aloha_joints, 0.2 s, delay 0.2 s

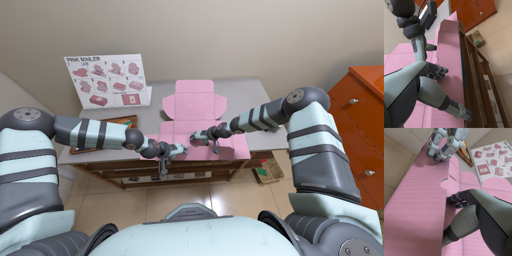R joints 100 21 28 97 -6 3 -80, 479 -72 813, 1 3 -100, 46 89 3, 81, tips 13 -7 103, 18 89 104, 4 90 105, -11 90 102. L joints 98 33 53 123 25 23 -74, 384 46 863, -3 5 -100, -52 85 6, 81, tips 13 11 103, 18 -89 104, 4 -90 105, -10 -90 102. Torso joints 773. Base. Head -4 56. Camera 124 -5 1494, 56 -4 -83, -7 -100 0
[1.716, 0.570, 0.917, 2.138, 0.441, 0.402, -1.297, 1.00, 0.013, 0.011, 0.103, 0.018, -0.089, 0.104, 0.004, -0.090, 0.105, -0.010, -0.090, 0.102, 1.752, 0.373, 0.494, 1.694, -0.112, 0.051, -1.395, 1.00, 0.013, -0.007, 0.103, 0.018, 0.089, 0.104, 0.004, 0.090, 0.105, -0.011, 0.090, 0.102, 0.773, 0.000, 0.000, 0.000, -0.070, 0.976]

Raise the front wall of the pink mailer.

[1.621, 0.884, 0.826, 2.309, 0.183, 0.484, -1.679, 1.00, 0.013, 0.010, 0.103, 0.017, -0.089, 0.104, 0.003, -0.090, 0.106, -0.012, -0.090, 0.102, 1.738, 0.375, 0.491, 1.691, -0.114, 0.056, -1.396, 1.00, 0.018, -0.007, 0.103, 0.018, 0.089, 0.104, 0.003, 0.088, 0.106, -0.011, 0.090, 0.102, 0.772, 0.000, 0.000, 0.000, -0.069, 0.976]
